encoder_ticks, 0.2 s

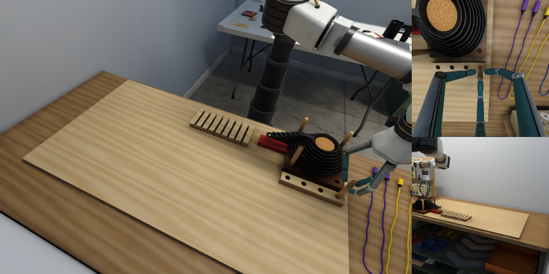R joints 73 16 -83 59 75 -84 18, 713 -115 109, -1 0 -100, 91 41 -1, 24, tips 0 -19 199, 16 9 199, -16 9 199. Torso joints 486. Base. Camera 916 -596 596, -66 18 -73, 20 98 6
2883,2232,1105,2716,2902,1094,2256,24,0,-19,199,16,9,199,-16,9,199,486,0,0,2048

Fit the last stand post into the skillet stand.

2884,2232,1105,2716,2902,1094,2257,14,0,-15,199,8,5,199,-13,7,199,486,0,0,2048
